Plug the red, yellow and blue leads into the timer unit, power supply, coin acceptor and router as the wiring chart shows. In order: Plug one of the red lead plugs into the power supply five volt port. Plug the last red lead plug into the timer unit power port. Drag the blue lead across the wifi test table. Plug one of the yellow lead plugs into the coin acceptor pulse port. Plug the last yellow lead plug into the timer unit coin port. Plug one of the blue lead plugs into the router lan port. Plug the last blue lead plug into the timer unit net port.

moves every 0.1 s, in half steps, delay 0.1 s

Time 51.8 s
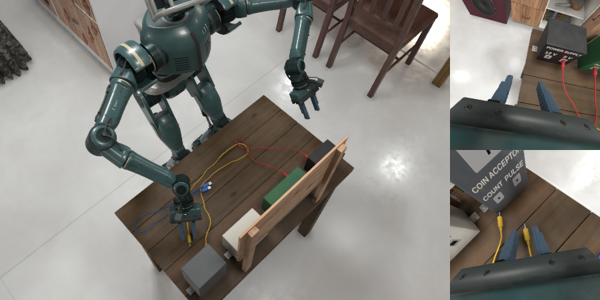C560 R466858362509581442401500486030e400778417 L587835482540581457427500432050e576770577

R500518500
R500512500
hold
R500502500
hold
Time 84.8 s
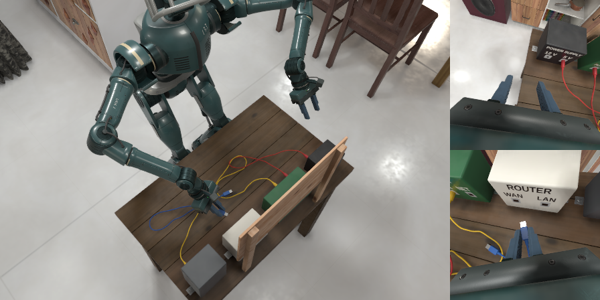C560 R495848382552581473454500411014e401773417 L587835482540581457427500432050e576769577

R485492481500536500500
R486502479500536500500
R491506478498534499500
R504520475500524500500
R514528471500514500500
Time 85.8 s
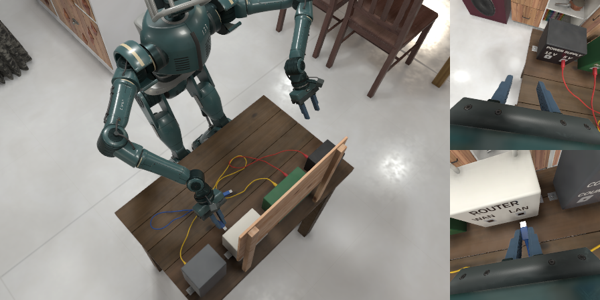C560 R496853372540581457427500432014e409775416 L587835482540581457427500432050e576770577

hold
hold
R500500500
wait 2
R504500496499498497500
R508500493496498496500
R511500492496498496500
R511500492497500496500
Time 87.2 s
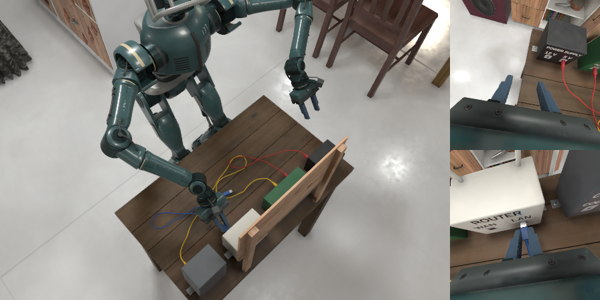C560 R500853369543578455428500431014e413776415 L587835482540581457427500432050e576770577

R517494484497498496500
R519492480496498496500
R522490480494500495500
R522488480
R522488478495498493500
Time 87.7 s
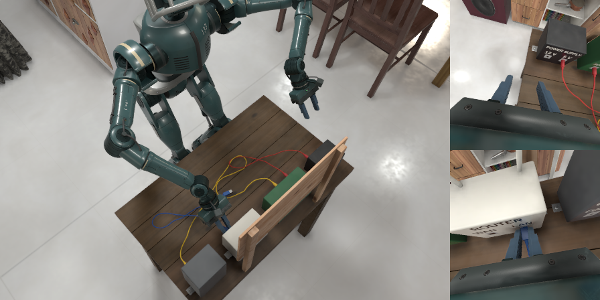C560 R501853367543578455428500431014e415776415 L587834482540581457427500432050e576770577

hold
R523488476
hold
hold
R519490480
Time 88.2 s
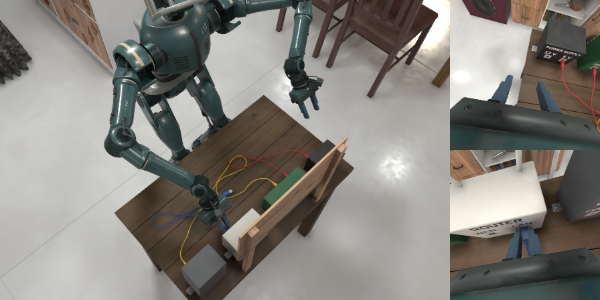C560 R501853367543578456428500430014e415776415 L587834482540581457427500432050e576770577

R516492486494498495500
R512494490496500498500
R507496495498500499500
R505498498
R503498499499500497500
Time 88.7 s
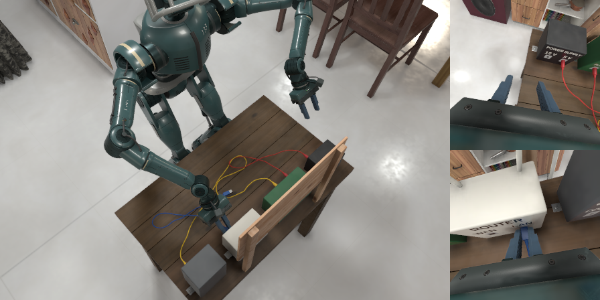C560 R501853367543578455428500431014e414776415 L587835482540581457427500432050e576770577

hold
R503498499500500500500
hold
hold
R503498499500500500518
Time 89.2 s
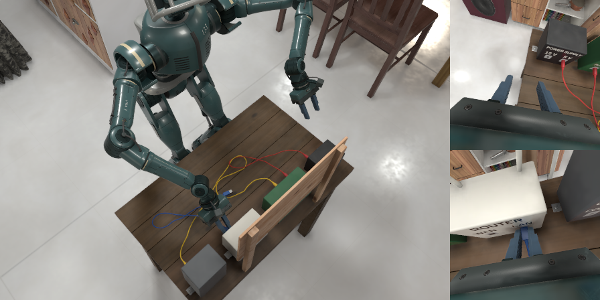C560 R501853367543578455428500431014e414776415 L587835482540581457427500432050e576770577

hold
hold
hold
hold
hold
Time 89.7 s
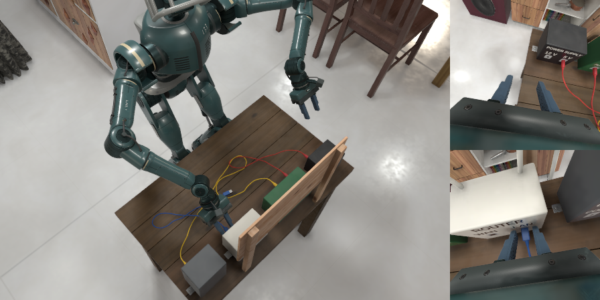C560 R502853367543578455428500431032e415776415 L587835482540581457427500432050e576770577

hold
hold
R497502501
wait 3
R496490504
R489478512
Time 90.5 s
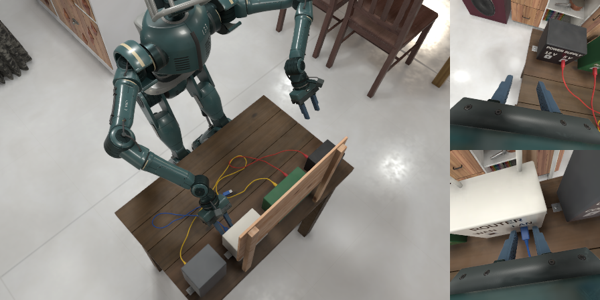C560 R501852367543578455428500431032e414776415 L587835482540581457427500432050e576770577

R481460524500498500500
R474450534500494500518
R481462542500482500500e452476507
R494482546502468501500e468482506
R505500543502462501500
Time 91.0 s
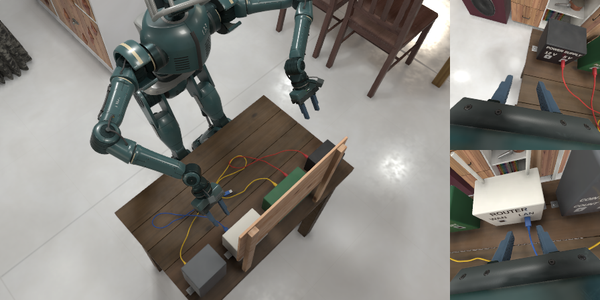C560 R497843377549578461438500422050e403771417 L587835482540581457427500432050e576770577

R508508538502462501500
R508510538502462501500
R508512538501462503500
R510510538499462502500
R510510538500462500500
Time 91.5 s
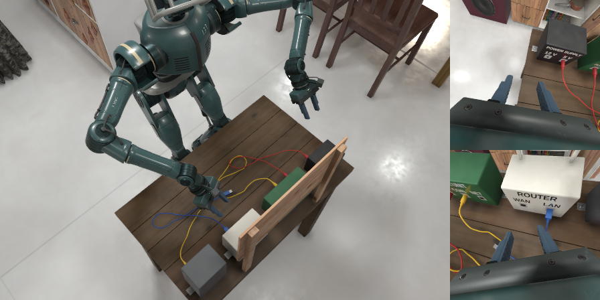C560 R499845388558579481469500405050e400772417 L587835482540581457427500432050e576770577

R508510538502462501500
R508510538501460503500
R507510539499460502500
R510510538500460500500
R508510538500462500500
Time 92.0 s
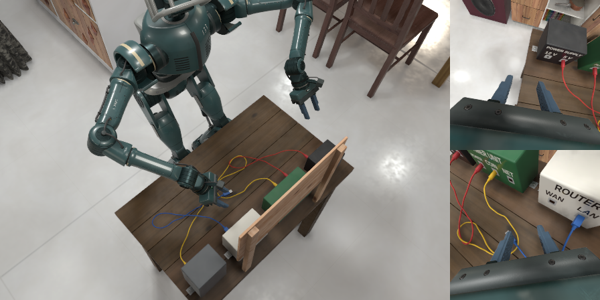C560 R501848398560580503505500400050e401777417 L587835482540581457427500432050e576770577

R507510539499462502500
R506508537499462502500
R505508534499464502500
R506508528500472500500
R505504521500480500500
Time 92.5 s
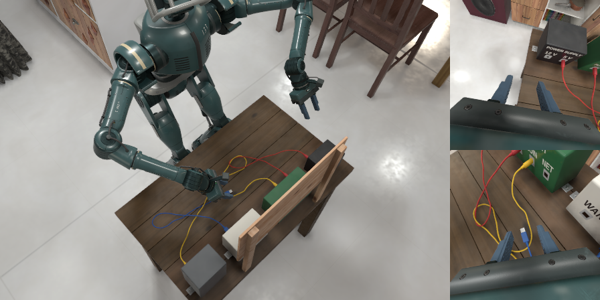C560 R503850407555581522537500407050e404781416 L587835482540581457427500432050e576770577

R501504512500488500500
R500502504499494502500
hold
R502500501
hold
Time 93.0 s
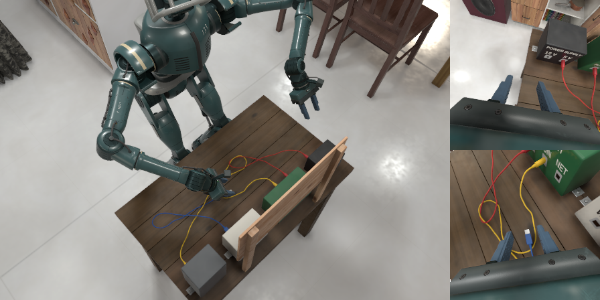C560 R503851409553581525543500410050e406782416 L587835482540581457427500432050e576770577

hold
hold
R505508503500498500473
R511516505
R516526508e523506498
R520532510500498500500 Le500500500
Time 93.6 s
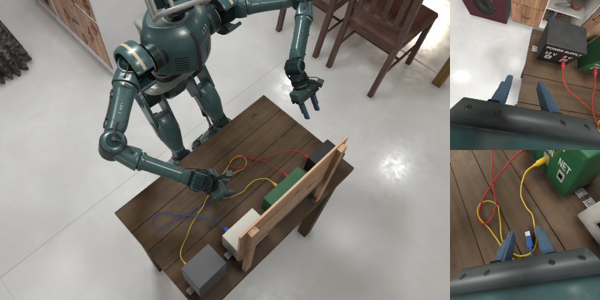C560 R505854410553581525544500410032e408783416 L587835482540581457427500432050e576769577

R514532507
R505528503
R502518496
R499514493
R489510490
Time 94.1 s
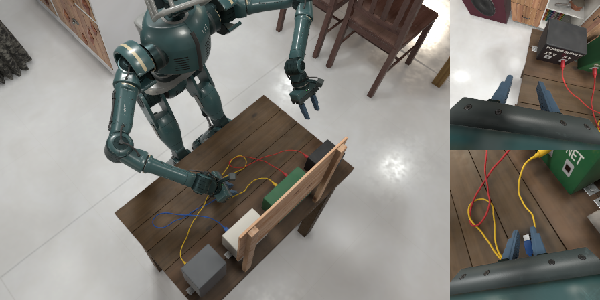C560 R507861411553581526545500411023e412787416 L587835482540581457427500432050e576770577

R478506486
R471506486502500501500
R471508486
R477508488
R481508493
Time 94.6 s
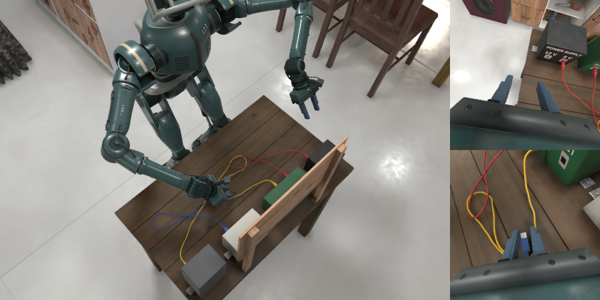C560 R502861408554580526545499411023e407787416 L587835482540581457427500432050e576770577

hold
hold
R492508498
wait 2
R495504497501500503505
R496498498e505488498
R495494497501504503500e501486498
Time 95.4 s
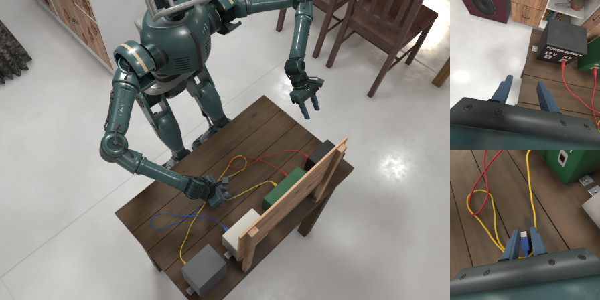C560 R502860407553580527545499411027e407787416 L587835482540581457427500432050e576770577

R493492496499506502500
R487496495499506502500
R480500495500506500500
R484502496500504500500
R490500497500502500500
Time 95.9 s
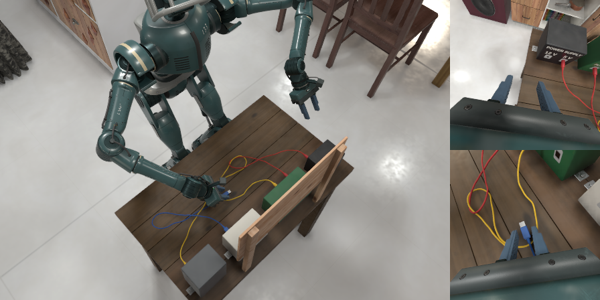C560 R498860406554581524541500409028e403785417 L587835482540581457427500432050e576769577

R496500498500502500500
hold
R500500500
hold
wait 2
R502500501500496500496
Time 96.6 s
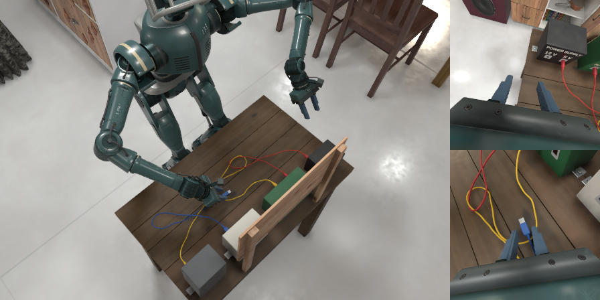C560 R497860406554581523540500408028e403785417 L587835482540581457427500432050e576769577

R504500502500492500500
R506502501500486500500
R509502500500480500500
R508502502500480500500
R506502501500484500500
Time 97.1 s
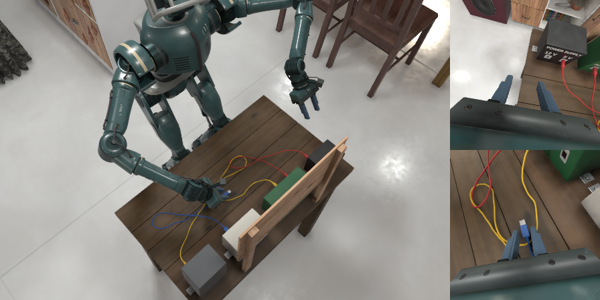C560 R499860406550581531552500415024e407787416 L587835482540581457427500432050e576769577

R504502500500490500500
R503500499500494500500
hold
hold
hold
R500500500500500500476
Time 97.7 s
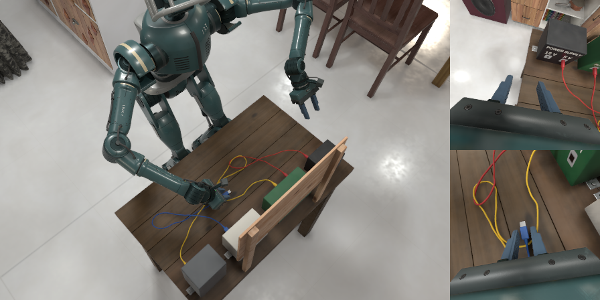C560 R500860406549581533557500418024e409788416 L587835482540581457427500432050e576769577

hold
hold
hold
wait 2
R500494500
R500482500
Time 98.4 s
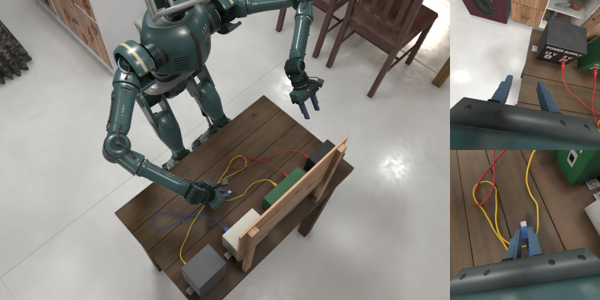C560 R500860406549581533557500418014e409787416 L587835482540581457427500432050e576769577

R502462501500504500500
R505440503500508500500
R512442504500516500500
R521464504500528500500
R525484504500536500500
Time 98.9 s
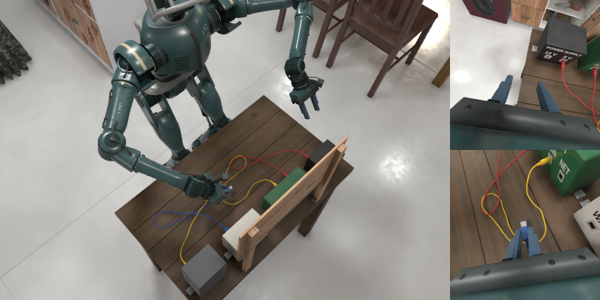C560 R502848406552581528549500413014e406781416 L587835482540581457427500432050e576769577

R527494505500538500500e504476497
R529498505500538500500
R529500505500538500500
R527500505500538500500
R527500505500540500500
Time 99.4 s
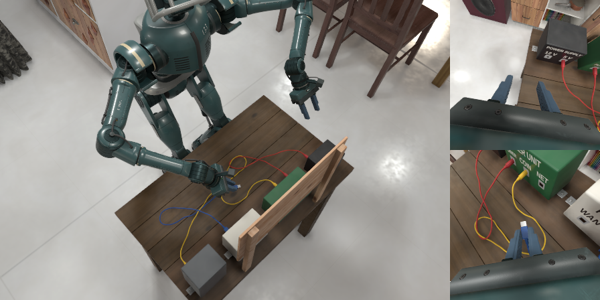C560 R509847408558581509515500401014e409774416 L587835482540581457427500432050e576770577

R527500505500540500500
R527500505500540500500e531482500
R525500504500540500500e531496500
R525500504501540498500e531504500
R526498502501540498500
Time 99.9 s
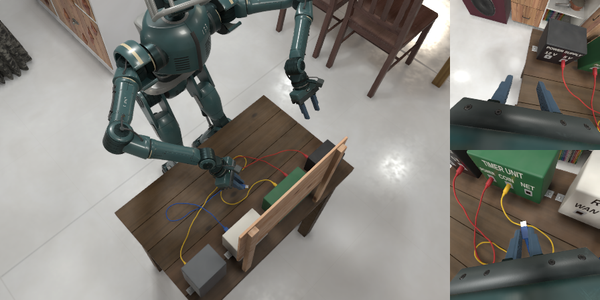C560 R516847409557581487479500402014e417771416 L587835482540581457427500432050e576770577

R525498504500540500500
R525500504500540500500
R524500505500540500500
R524500505501538498500
R525500504499538497500
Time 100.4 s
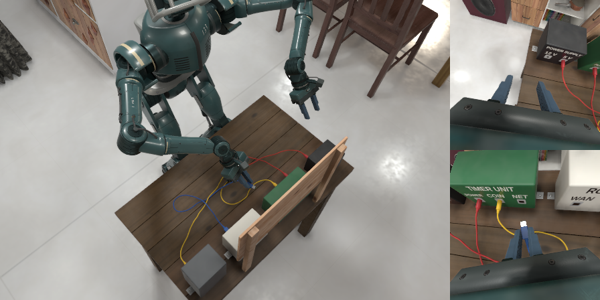C560 R523847411549581468445500417014e429774417 L587835482540581457427500432050e576770577

R529508497500534500500
R531520487500524500500
R528524480500514500500
R521518481e525506508
R513508487
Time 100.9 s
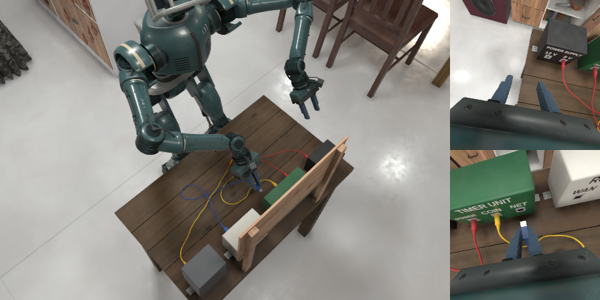C560 R531851408540581457427500431014e441777420 L587835482540581457427500432050e576770577

R509504491
R504502496
hold
R500500500
hold
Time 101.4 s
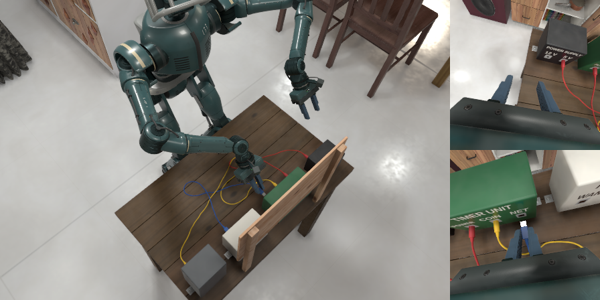C560 R533852406541581457427500431014e442778420 L587835482540581457427500432050e576770577

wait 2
R504500497498500499500
R507500495496500496500
R511500492496502496500
R509500491
R510498489498500499500
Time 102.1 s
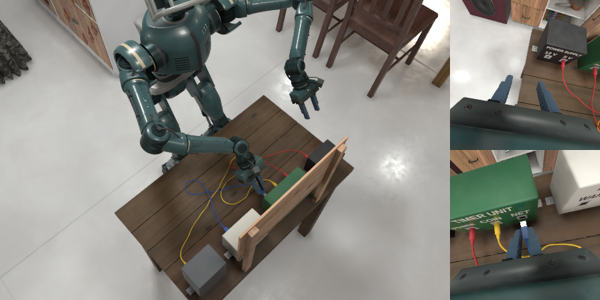C560 R534852405542579455427500432014e443779420 L587835482540581457427500432050e576770577

R509498491
R508500493
R507500495
hold
hold
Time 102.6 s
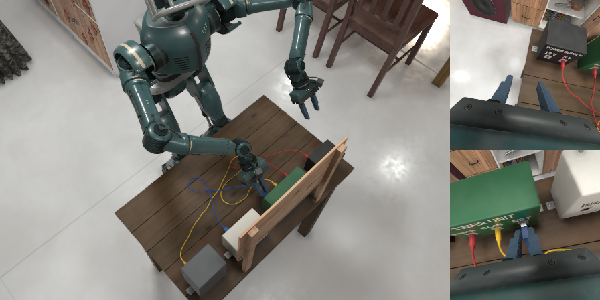C560 R536852403542578455427500432014e444779421 L587835482540581457427500432050e576770577

hold
R506500492
R509498487499500497500
R510498485497500496500
R513496479495500497500
R515496474495500497500
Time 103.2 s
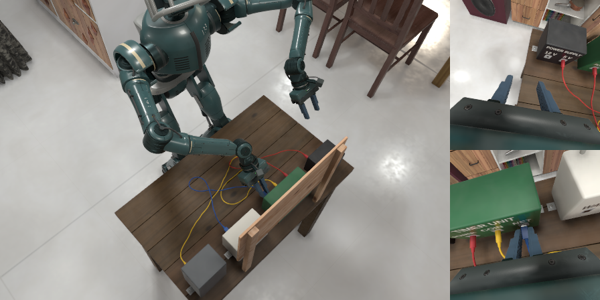C560 R537852402543578455427500431014e445780421 L587835482540581457427500432050e576770577

R514494473494502495500
R514494471
R516494468
hold
hold
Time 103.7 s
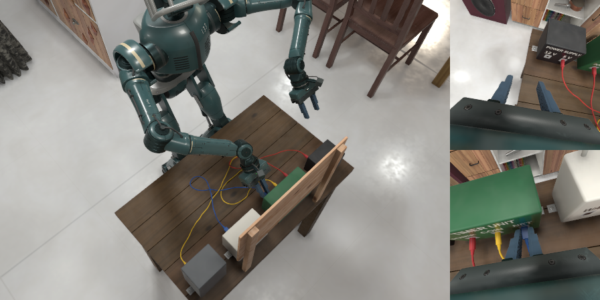C560 R538852402542578455427500431014e445780421 L587834482540581457427500432050e576770577

R514494473494502495500
R510496480496502496500
R507496486497502496500
R504498493499502497500
R504498497
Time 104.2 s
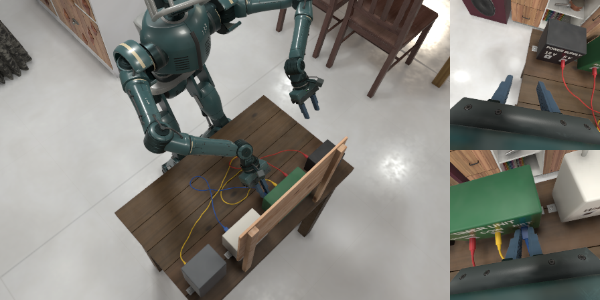C560 R538852402542579455427500431014e445780421 L587835482540581457427500432050e576770577

R503500499500500500500
R503500499500500500500
hold
hold
R500500500500500500518
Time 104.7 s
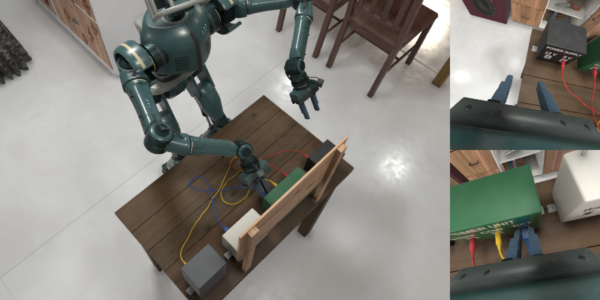C560 R538852402542578455427500432014e445780421 L587835482540581457427500432050e576770577

hold
hold
hold
R501500498
hold
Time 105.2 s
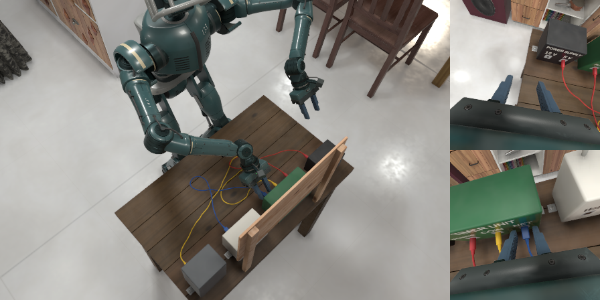C560 R538852402542578455427500432032e445780421 L587835482540581457427500432050e576770577

hold
hold
R495490506
R489478512e488480494
R478460520e478468491 Le500500500
R469444529e465462489
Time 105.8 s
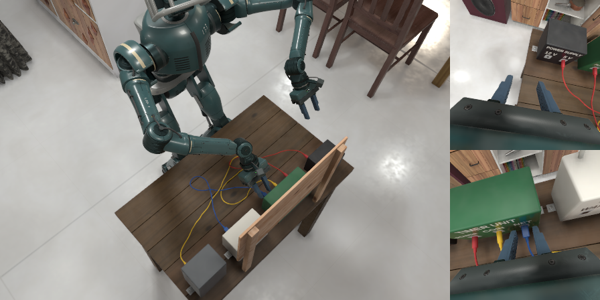C560 R536848403542578455427500432032e442776420 L587835482540581457427500432050e576769577

R457430532e454456488
R450420528500500500500e447452489
R445418524e439450492
R445424519
R455440513
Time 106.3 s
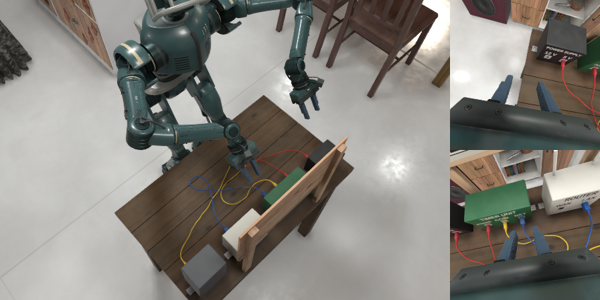C560 R523828411543578455427500432032e428764418 L587835482540581457427500432050e576770577

R469454509
R481474506
R491488504
R497494501
hold
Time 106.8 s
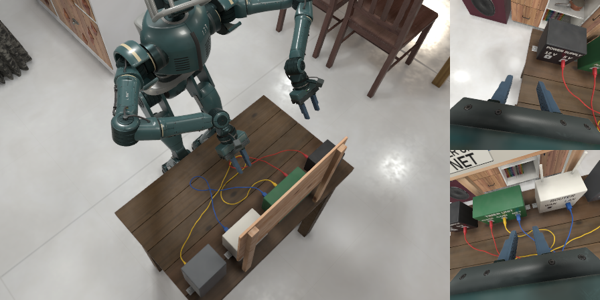C560 R517819413543578455427500432032e422761418 L587835482540581457427500432050e576770577

hold
hold
hold
hold
hold
